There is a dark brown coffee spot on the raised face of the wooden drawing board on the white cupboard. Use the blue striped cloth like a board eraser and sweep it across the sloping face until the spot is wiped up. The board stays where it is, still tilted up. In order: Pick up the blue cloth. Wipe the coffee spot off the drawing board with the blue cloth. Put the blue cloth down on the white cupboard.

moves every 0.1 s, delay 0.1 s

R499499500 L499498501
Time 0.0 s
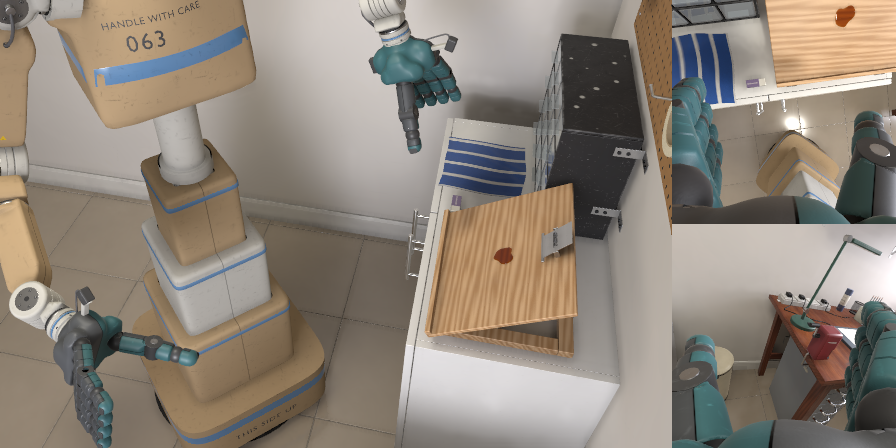C545 R420739393581509443447471420157t500404681i543593684m514593684r486593684l457593684e333706502 L548706531537591481464495407156t500597680i543407683m514407683r486407683l457407683e538635624

L498499501
L495502501500500502500
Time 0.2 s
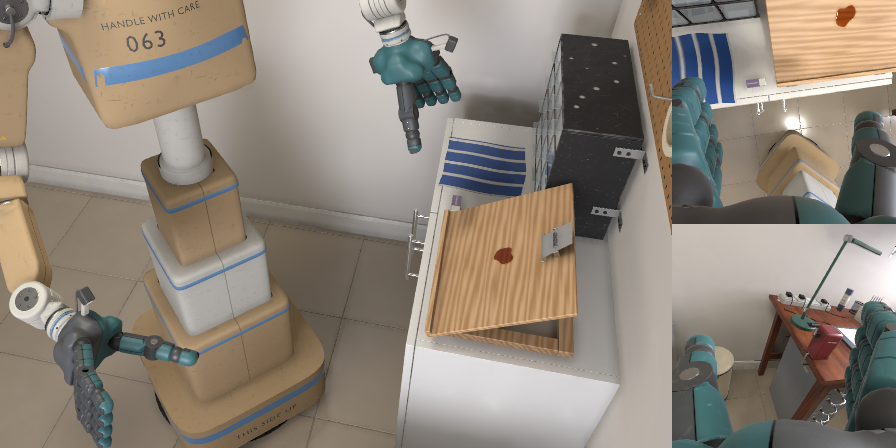C545 R420739393581509443447471420157t500404681i543593684m514593684r486593684l457593684e333706502 L548706531536591481464495407156t500597680i543407683m514407683r486407683l457407683e538635624

L490507502499500506500
L484514504499500511500
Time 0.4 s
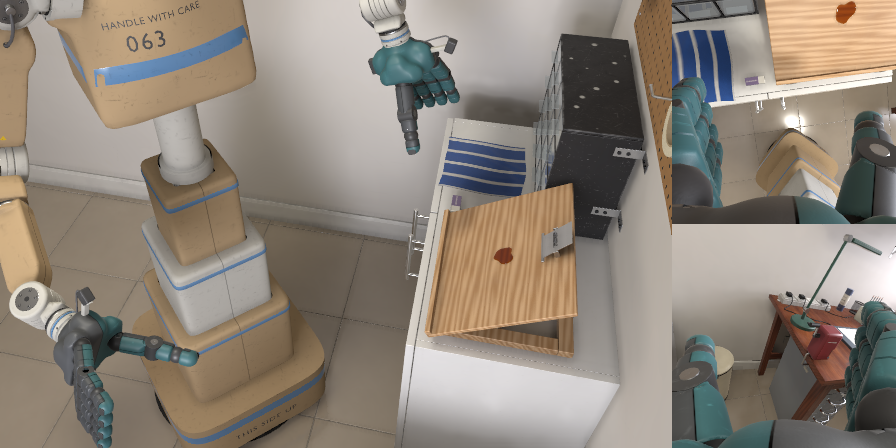C545 R420739393581509443447471420157t500404681i543593684m514593684r486593684l457593684e333706502 L547707531534592481464494407156t500597680i543407683m514407683r486407683l457407683e538637625

L479519505499500515500
L474522504497499518500
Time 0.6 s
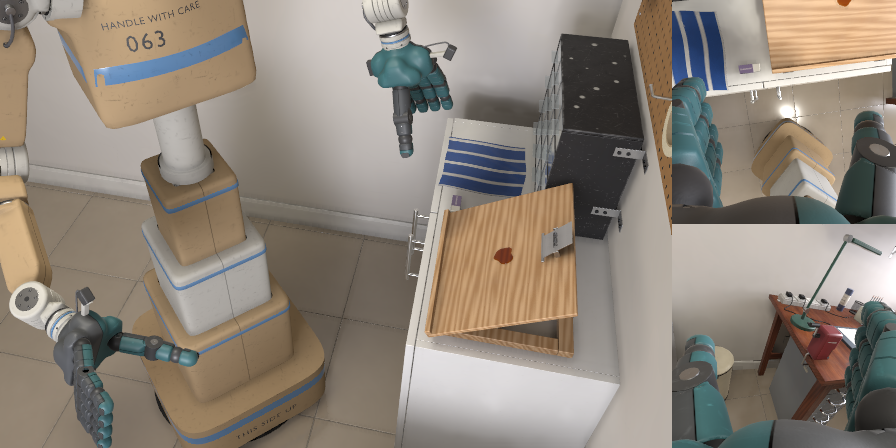C545 R420739393581509443447471420157t500404681i543593684m514593684r486593684l457593684e333706502 L543711532525595480465490407156t500597680i543407683m514407683r486407683l457407683e538635625

L470522504495497521500
L468521503493494523500
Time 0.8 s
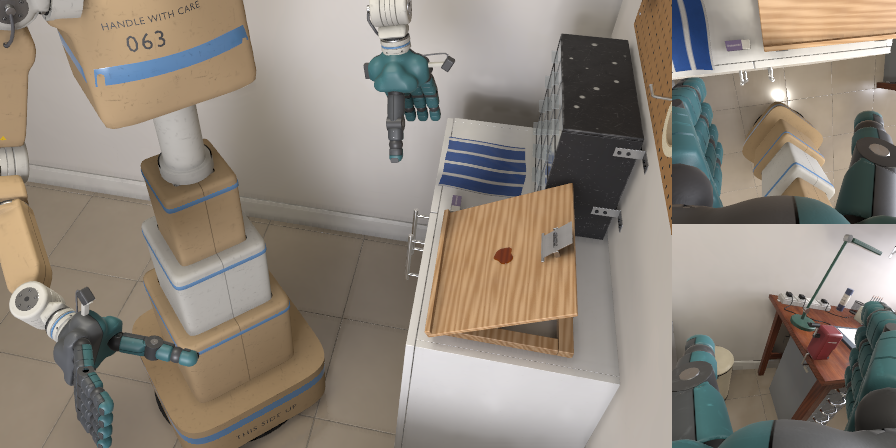C545 R420739393581509443447471420157t500404681i543593684m514593684r486593684l457593684e333706502 L537717532512597478468483407156t500597680i543407683m514407683r486407683l457407683e536636627

L469518501491491524500
L474514499489488525500
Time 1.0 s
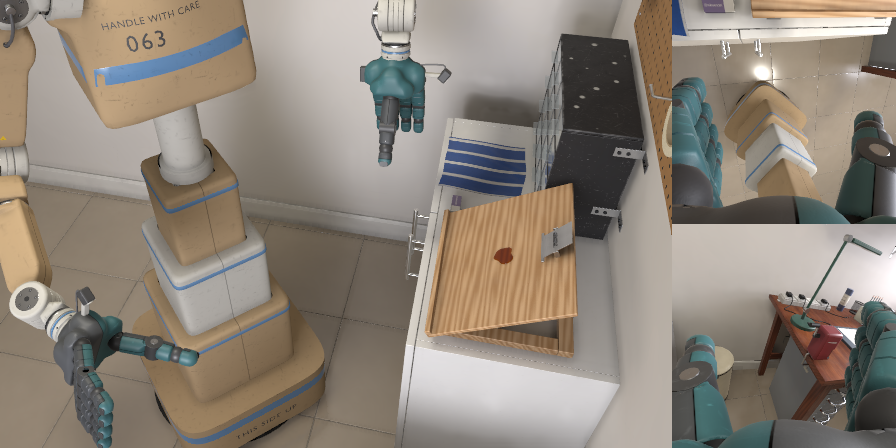C545 R420739393581509443447471420157t500404681i543593684m514593684r486593684l457593684e333706502 L530722533496596473477473407156t500597680i543407683m514407683r486407683l457407683e535635629

L483510498488483524500
L495507497487478521500
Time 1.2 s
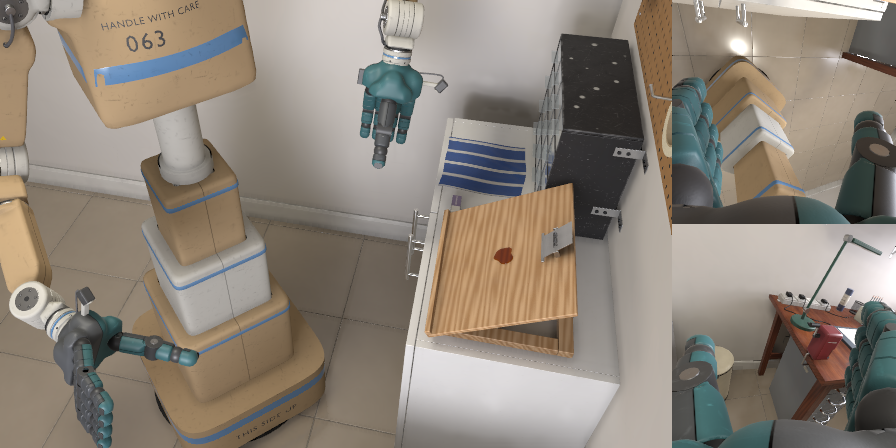C545 R420739393581509443447471420157t500404681i543593684m514593684r486593684l457593684e333706502 L525725532482592464492462408156t500597680i543407683m514407683r486407683l457407683e533634632

L509505498486474518500
L525506503487470514500
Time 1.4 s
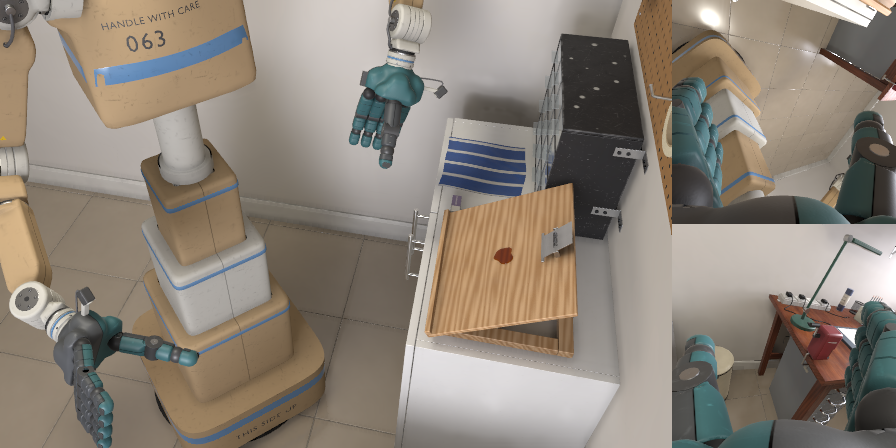C545 R420739393581509443447471420157t500404681i543593684m514593684r486593684l457593684e333706501 L525726531475584452515454412156t500597680i543407683m514407683r486407683l457407683e530633635

L540508511489467509500
L552510522491465504500
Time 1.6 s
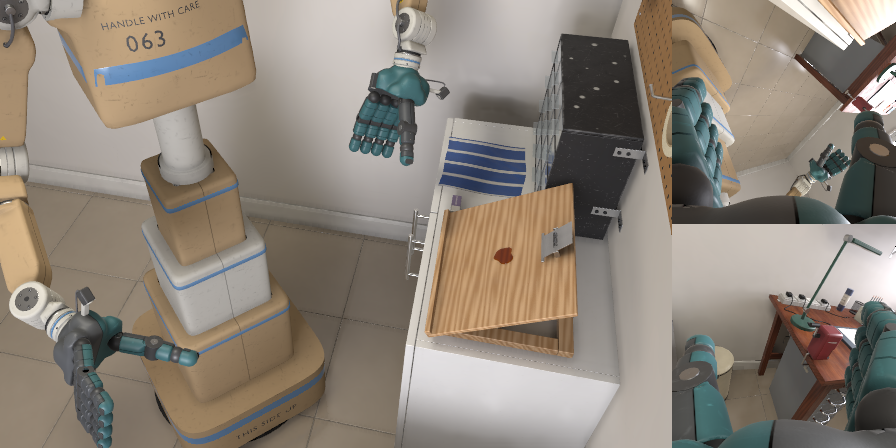C545 R420739393581509443447471420157t500404681i543593684m514593684r486593684l457593684e333706501 L531728531480577439539450423156t500597680i543407683m514407683r486407683l457407683e528631638

L560512534494464500500
L564514548498464497500
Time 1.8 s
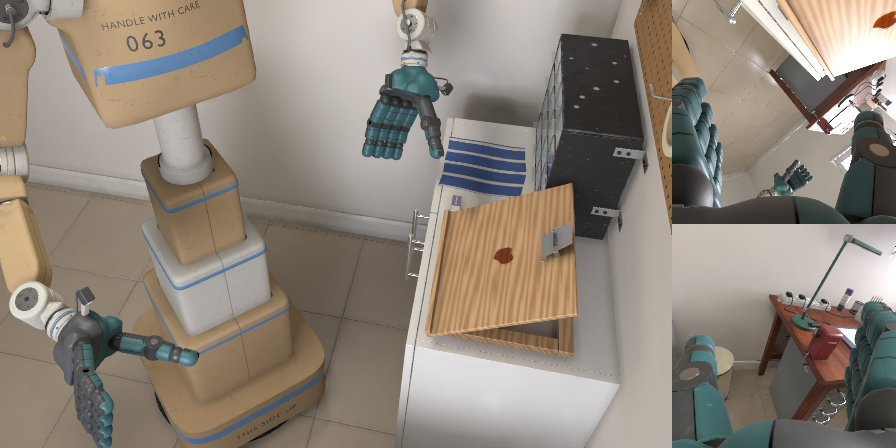C545 R420739393581509443447471420157t500404681i543593684m514593684r486593684l457593684e333706501 L544731536495573432559447439156t500597680i543407683m514407683r486407683l457407683e525630640

L562514559501465495500
L557513567504468494500
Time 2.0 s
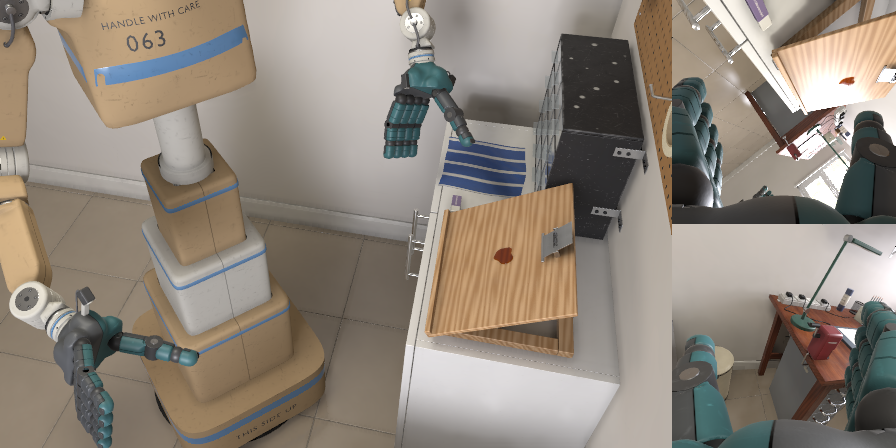C545 R420739393581509443447471420157t500404681i543593684m514593684r486593684l457593684e333706501 L558734546514572432572446457156t500597680i543407683m514407683r486407683l457407683e523628643

L550509570506471493500
L542506570507474493500
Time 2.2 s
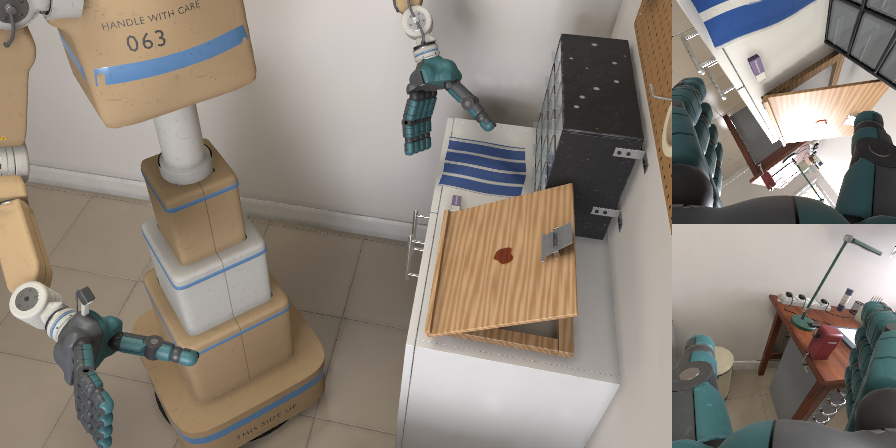C545 R420739393581509443447471420157t500404681i543593684m514593684r486593684l457593684e333706501 L571738560532573440578444473156t500597680i543407683m514407683r486407683l457407683e521627645

L532503564507478493500
L522501553507483494500
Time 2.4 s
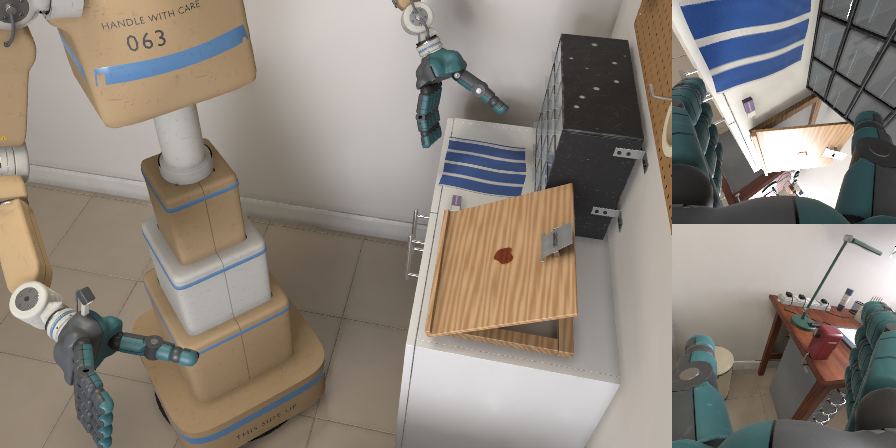C545 R420739393581509443447471420157t500404681i543593684m514593684r486593684l457593684e333706501 L580740575545574450580441484156t500597680i543407683m514407683r486407683l457407683e520624646

L514499540506488496500
L507497524503493497500
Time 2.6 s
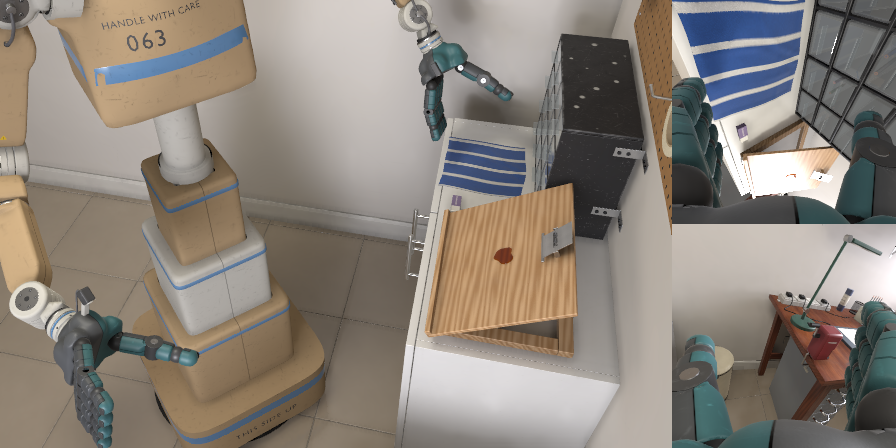C545 R420739393581509443447471420157t500404681i543593684m514593684r486593684l457593684e333706501 L585741585553574459579439491156t500597680i543407683m514407683r486407683l457407683e518623647

L502497510
L499497503501499500500
